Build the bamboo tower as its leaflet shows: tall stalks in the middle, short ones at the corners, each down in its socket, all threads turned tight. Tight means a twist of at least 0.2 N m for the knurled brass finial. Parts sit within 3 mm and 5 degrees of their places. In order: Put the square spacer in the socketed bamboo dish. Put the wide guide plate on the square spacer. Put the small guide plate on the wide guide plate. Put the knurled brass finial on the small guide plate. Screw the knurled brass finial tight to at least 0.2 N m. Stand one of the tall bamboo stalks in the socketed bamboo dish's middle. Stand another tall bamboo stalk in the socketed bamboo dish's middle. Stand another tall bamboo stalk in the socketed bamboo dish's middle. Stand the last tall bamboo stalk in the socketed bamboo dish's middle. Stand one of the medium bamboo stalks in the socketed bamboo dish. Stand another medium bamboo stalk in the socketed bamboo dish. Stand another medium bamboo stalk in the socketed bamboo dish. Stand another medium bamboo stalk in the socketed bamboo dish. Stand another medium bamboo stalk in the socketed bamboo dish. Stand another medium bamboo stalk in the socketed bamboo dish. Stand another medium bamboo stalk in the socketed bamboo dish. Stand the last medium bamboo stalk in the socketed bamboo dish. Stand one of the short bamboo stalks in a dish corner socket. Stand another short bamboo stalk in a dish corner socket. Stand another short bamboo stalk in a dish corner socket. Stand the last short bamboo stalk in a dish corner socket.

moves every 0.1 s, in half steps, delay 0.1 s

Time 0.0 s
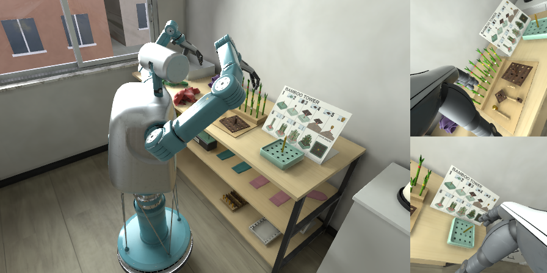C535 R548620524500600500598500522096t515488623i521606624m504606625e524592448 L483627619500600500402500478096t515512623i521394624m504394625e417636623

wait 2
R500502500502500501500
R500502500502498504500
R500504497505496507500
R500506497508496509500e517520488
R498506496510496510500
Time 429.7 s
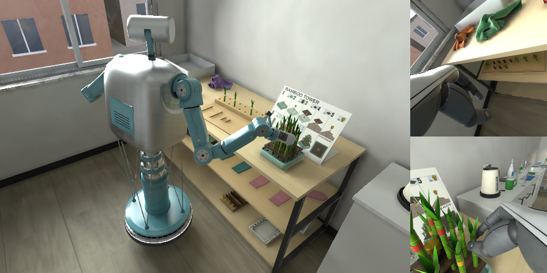C535 R608680500539572557584496446000t517536625i517557626m507545563e505686482 L380705682500600500494500400013t515473624i515433625m506457574e334670601

R500512500
R500512500
R500512500
R500512500
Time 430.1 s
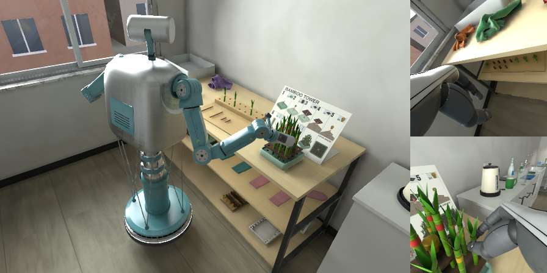C535 R608683500539572557584496446000t516536624i517557626m507545563e504687483 L380705682500600500494500400013t515473624i515433625m506457574e334670601

R500512500
R500512500
R500510500
R500510500
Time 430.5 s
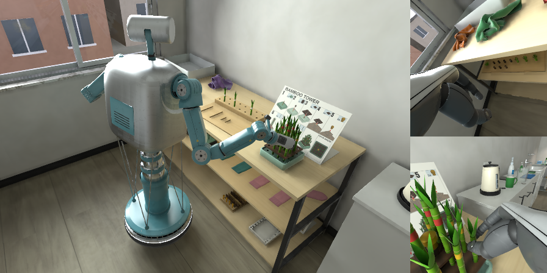C535 R608686500539572557584496446000t516536624i517557626m507545563e503687483 L380705682500600500494500400013t515473624i515433625m506457574e334670601

R500512500
R500512500
R499512502
R497512500498500499500
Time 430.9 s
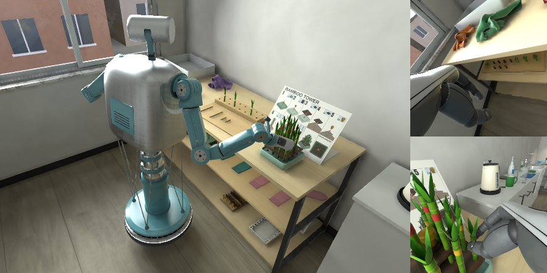C535 R608688500539572557584496446000t516536624i517557626m507545563e502688484 L380705682500600500494500400013t515473624i515433625m506457574e334670601

R498512499
R500512500
R500512500
R500512500
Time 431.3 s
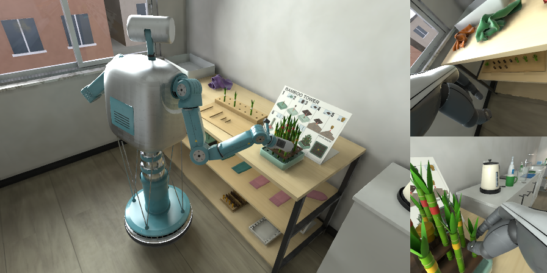C535 R607691500540572557584496446000t516536624i517557626m507545563e501688484 L380705682500600500494500400013t515473624i515433625m506457574e334670601

R500512500
R500510500
hold
hold
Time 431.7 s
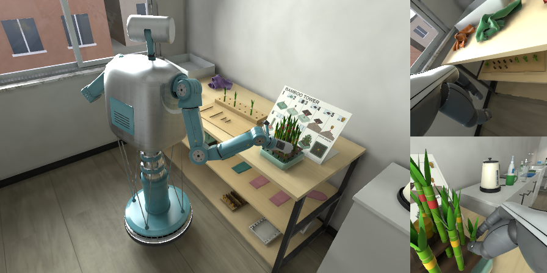C535 R607693500540572557584495446000t516536624i517557626m507545563e500689485 L380705682500600500494500400013t515473624i515433625m506457574e334670601

hold
Rt501506499i501493498
Rt500501500i500499500
Rt500499500i500501500
Rt500499500i500502500
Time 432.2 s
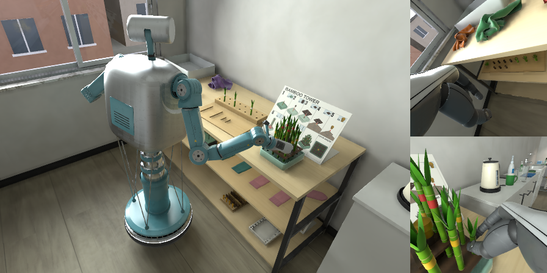C535 R607693500540572557584495446002t516535625i517558626m507545563e500689485 L380705682500600500494500400013t515473624i515433625m506457574e334670601

Rt500498499
Rt500497500i500502500
Rt499492500i499508500m500500502
Rt499494500i499507499m500500504
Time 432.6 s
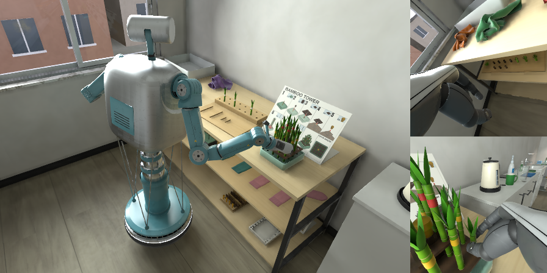C535 R607693500540572557584496446005t516532624i517560626m507545563e500689485 L380705682500600500494500400013t515473624i515433625m506457574e334670601

Rm500497506
Rm500499507
Rm499501504
Ri499500500m499501504
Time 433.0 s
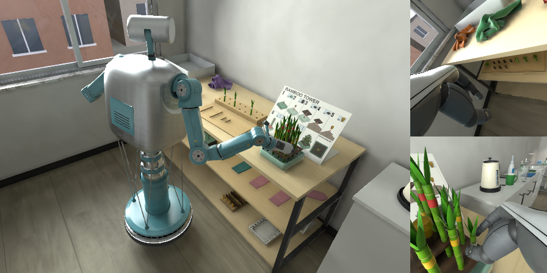C535 R607693500540572557584496446013t515527624i516567625m507543570e500689485 L380705682500600500494500400013t515473624i515433625m506457574e334670601

R498496496
R492488488m500499503
R481478479500498500500m500500502
R469470472
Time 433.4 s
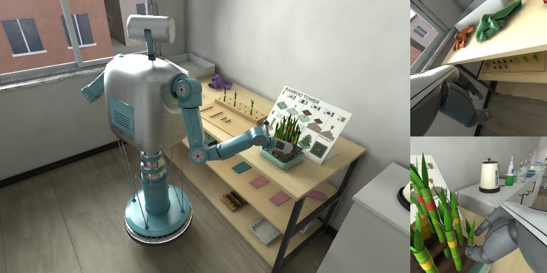C535 R606691499540572557584495446013t515527624i515567625m506543573e500689484 L380705682500600500494500400013t515473624i515433625m506457574e334670601

R456472487497496500500
R443488531493492505500
R435498569492490509500
R433500584491490511500
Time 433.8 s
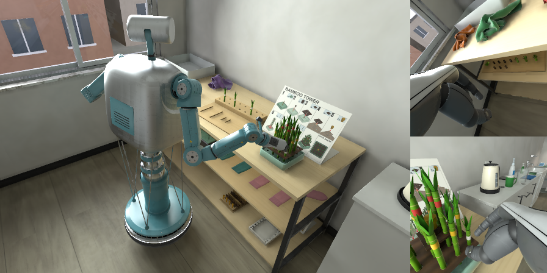C535 R596687500536575556587496450013t515527624i515567625m506543574e494688481 L380705682500600500494500400013t515473624i515433625m506457574e334670601

R434498589490490512500
R436496590490488512500e492506509
R444496596490488512500e508506509
R457496602490486512500
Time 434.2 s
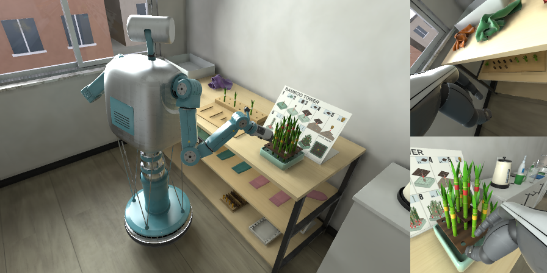C535 R581687519526581552590499457013t515527624i515567625m506543574e489690484 L380705682500600500494500400013t515473624i515433625m506457574e334670601

R476490607493486512500
R493484609495486509500
R503480609496488507500
R512476608498488509500
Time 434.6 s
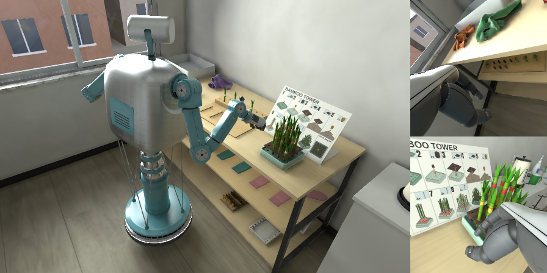C535 R576685541515585550594503465013t515527624i515567625m506543574e500691490 L380705682500600500494500400013t515473624i515433625m506457574e334670601

R514472608498486509500
R514472608499486507500
R510470607502486504500
R507466604506486502500
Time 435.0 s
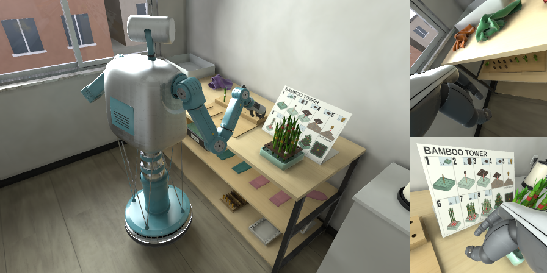C535 R578679565506587549596508474013t515527624i515567625m506543574e519689505 L380705682500600500494500400013t515473624i515433625m506457574e334670601

R501466605507486501500
R496468606508484499500
R489474605511484499500
R479482604515482497500
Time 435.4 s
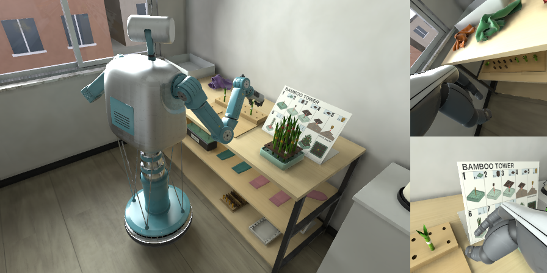C535 R578672587500584554598510485013t515527624i515567625m506543574e528685522 L380705682500600500494500400013t515473624i515433625m506457574e334670601

R467496603515482494500e488500542
R460508599515482494500
R455522595516482493500
R452534593516482493500
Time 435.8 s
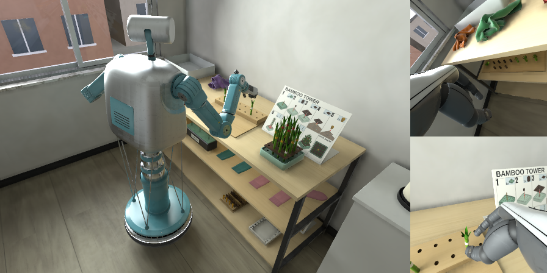C535 R570672609495578562600508499013t515527624i515567625m506543574e526684532 L380705682500600500494500400013t515473624i515433625m506457574e334670601

R453542588515486491500
R460548583512488492500e482510503
R469550575511490493500e495504496
R482548560508494496500e505498497
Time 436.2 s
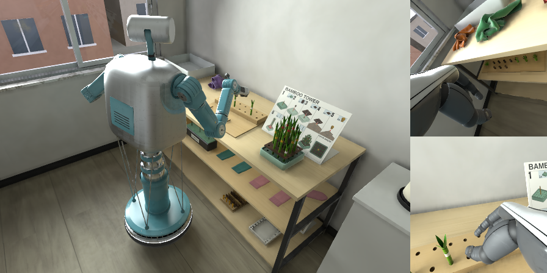C535 R561681628492573568600501510013t515527624i515567625m506543574e519687536 L380706682500600500494500400013t515473624i515433625m506457574e334670601

R489540545504496498500e508496499
R493528530e506496502
R498516519
R499508507503500500500
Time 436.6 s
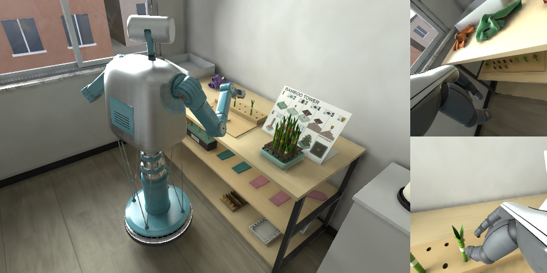C535 R558688637491571570599500512013t515527624i515567625m506543574e520687536 L380705682500600500494500400013t515473624i515433625m506457574e334670601

hold
hold
hold
R499512514
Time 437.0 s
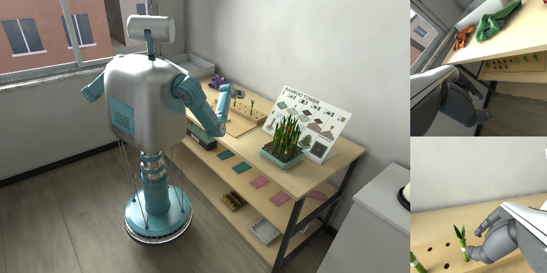C535 R558689637491570570599500512013t515527624i515567625m506543574e520687536 L380705682500600500494500400013t515473624i515433625m506457574e334670601

R497522529e506492515
R496524533e514488514
R498520524e510492510
R500510513
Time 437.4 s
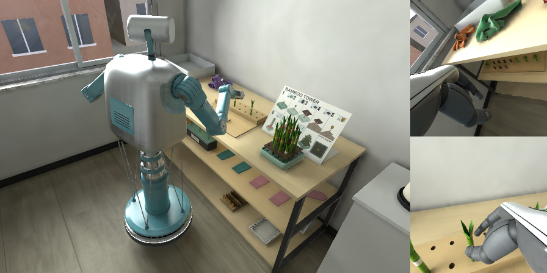C535 R558693643492571570599500512013t515527624i515567625m506543574e521685538 L380706682500600500494500400013t515473624i515433625m506457574e334670601

R499504504
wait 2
Rt500502500i500498500
Rt500504500i500496500
Rt500504500i500495500
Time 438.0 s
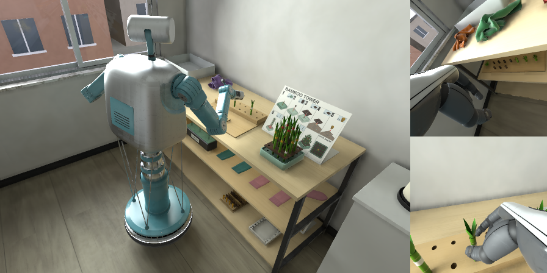C535 R557694644492571570599500512012t515528624i515566625m506543574e521685539 L380705682500600500494500400013t515473624i515433625m506457574e334670601

Rt500504500i501495500
Rt500504500i501495500
Rt500504500i501495500
Rt500504500i500495500
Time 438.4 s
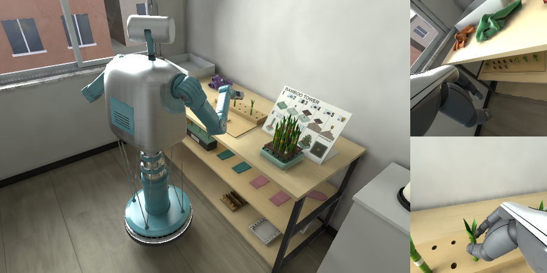C535 R557694644491571570599500512004t515533624i516560625m506544574e521685539 L380705682500600500494500400013t515473624i515433625m506457574e334670601

Rt500504500i500495500
Rt500501499i500498499
Rt500505498i501494498m500500499
Rt501510496i502491496m500500497
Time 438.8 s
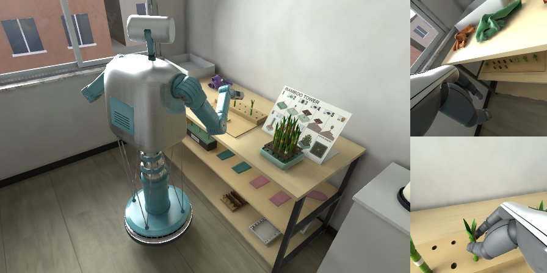C535 R557694644491570570599500512002t515534624i516557626m506544574e521685539 L380705682500600500494500400013t515473624i515433625m506457574e334670601

Rt501511497i502490497
Rm500500497
Rm500500497
Ri501490496m500500497
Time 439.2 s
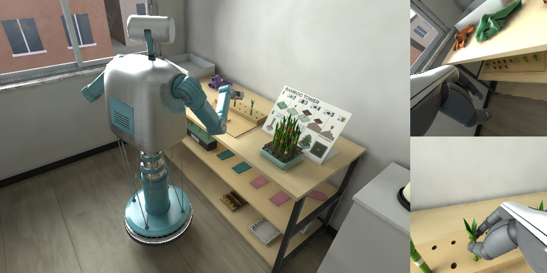C535 R557694644491571570599500512000t516535624i517557626m506544571e521685539 L380705682500600500494500400013t515473624i515433625m506457574e334670601

Rm500500497
hold
Rm500500497
R502498501
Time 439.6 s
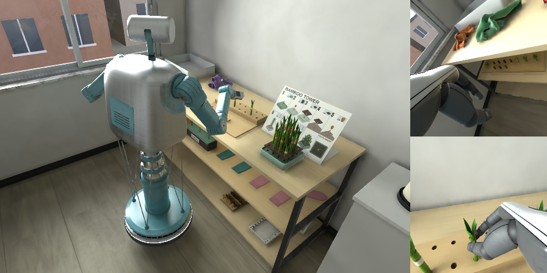C535 R557694644491571570599500512000t516535624i516556625m506544568e521685539 L380705682500600500494500400013t515473624i515433625m506457574e334670601

R500486500
R500470500m500500497
R500450500
R499434502500498500500
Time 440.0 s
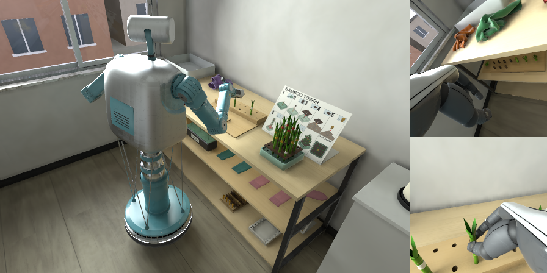C535 R558689644492570570599500512000t516535624i516556625m506544565e521685540 L380705682500600500494500400013t515473624i515433625m506457574e334670601

R500418503500488500500
R503406505500478500500
R508412506498470499500e554452513
R506422508498464499500
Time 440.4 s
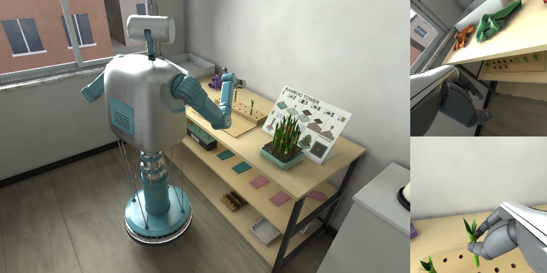C535 R557672645484570569597499523000t516535624i516556625m506544563e527679544 L380705682500600500494500400013t515473624i515433625m506457574e334670601

R506432508499462502500
R506436508499462502500
R506436508500462500500
R505434507502464501500
